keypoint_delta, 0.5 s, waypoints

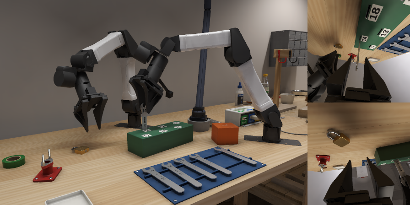R -220 231 819, 41 79 -46, 76 -1 66, 44. L -31 171 834, -45 80 -40, 65 -1 -76, 36. Camera 310, 0 17 99, 100 1 0

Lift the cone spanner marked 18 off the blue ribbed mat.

R501500499 L551451513493491492508504492
